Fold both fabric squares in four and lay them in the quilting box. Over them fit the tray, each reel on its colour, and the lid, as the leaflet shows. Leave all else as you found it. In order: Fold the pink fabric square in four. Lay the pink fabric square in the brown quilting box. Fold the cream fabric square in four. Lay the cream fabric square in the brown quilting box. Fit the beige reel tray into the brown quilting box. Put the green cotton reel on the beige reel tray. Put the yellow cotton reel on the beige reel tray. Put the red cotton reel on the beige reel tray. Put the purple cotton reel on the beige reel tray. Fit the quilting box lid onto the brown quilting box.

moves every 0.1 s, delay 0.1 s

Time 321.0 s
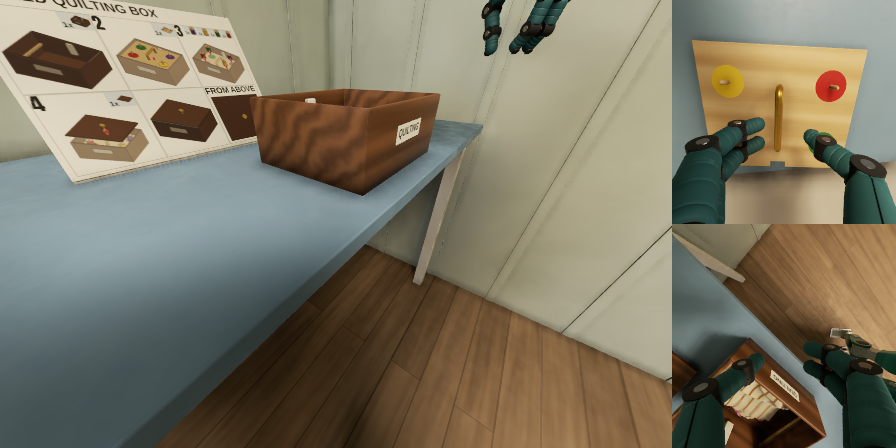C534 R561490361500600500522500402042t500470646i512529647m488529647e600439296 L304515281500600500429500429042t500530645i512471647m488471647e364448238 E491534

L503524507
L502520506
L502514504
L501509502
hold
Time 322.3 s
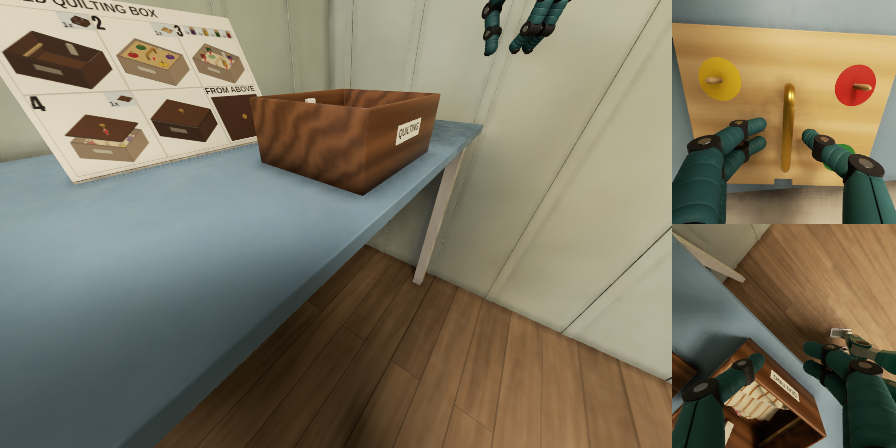C534 R562490361500600500522500402042t500470646i512529647m488529647e600439296 L305526284500600500429500429036t500527645i512474647m488474647e365454241 E491534

Lt500495500i500505500m500505500
Li500505500m500505500
Lt500496500i500505500m500505500
Lt500496500i500505500m500505500
Lt500496500i500505500m500505500
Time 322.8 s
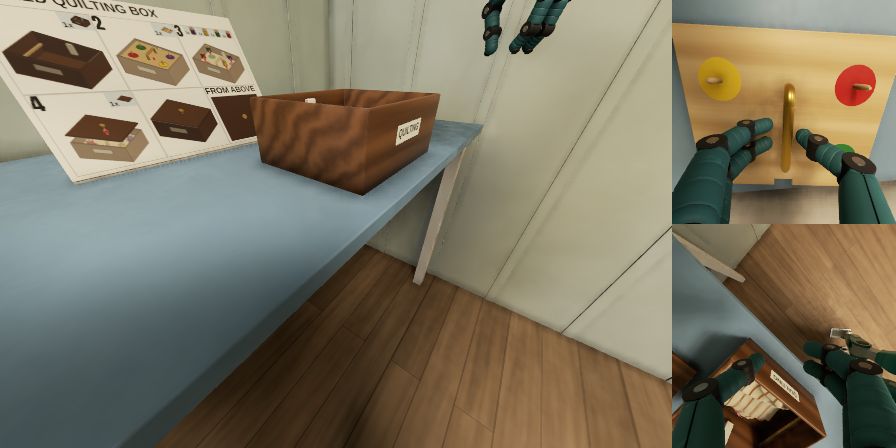C534 R562490361500600500522500402042t500470646i512529647m488529647e600439296 L305526284500600500429500429023t500521645i512481647m488481647e365454241 E491534

Lt500496500i500505500m500505500
Lt500496500i500505500m500505500
Lt500501500i500505500m500505500
Lt500501500i500505500m500505500
Li500505500m500505500
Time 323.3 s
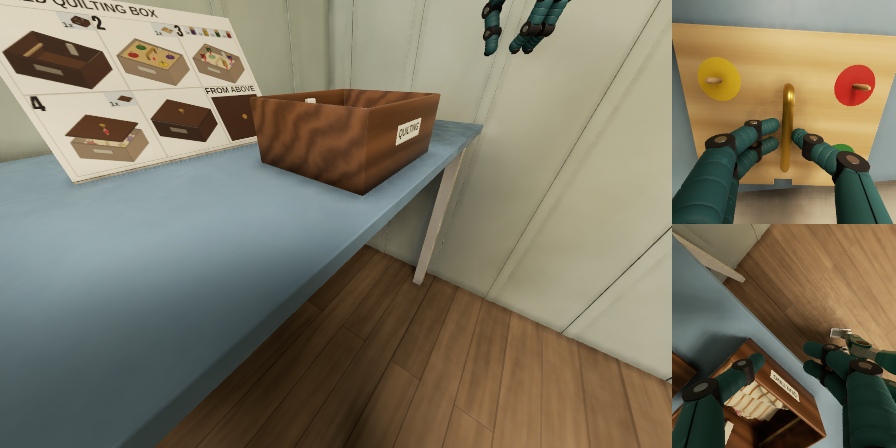C534 R561490361500600500522500402042t500470646i512529647m488529647e600439296 L305526284500600500430500429012t500517646i512488647m488488647e365454241 E491534

Li500505500m500505500
Li500506500m500505500
Lt500496499i500503499m500502499
Lt500490496i500506496m500506496
Lt500484493i500510494m500510494
Lt500484493i500511494m500511494
Lm500511495
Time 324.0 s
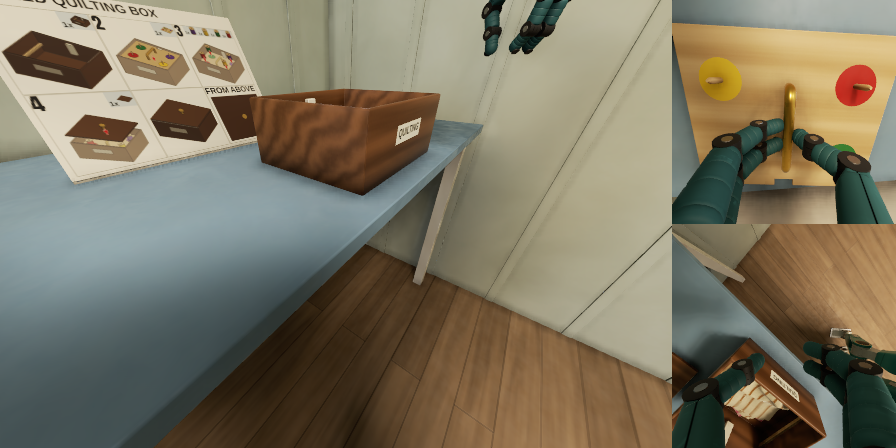C534 R561490361500600500522500402042t500470646i512529647m488529647e600439296 L306527284500600500429500429006t500516645i512492646m488493646e365454241 E491534

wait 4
L500500500e499503496
Le498505494
hold
Le499506495
hold
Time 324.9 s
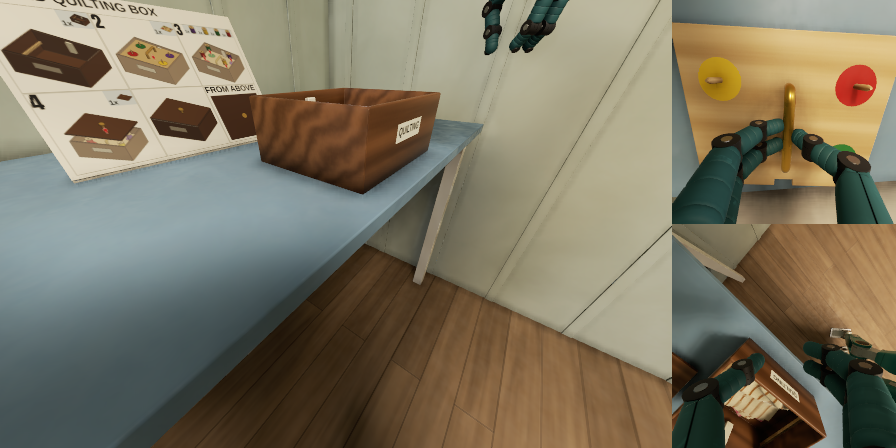C534 R561489361500600500522500402042t500470646i512529647m488529647e600439296 L305526284500600500430500429006t500516645i512492646m488493646e364455240 E491534

L500501499e498507496
Le498507497
hold
Le499506496
L501501500
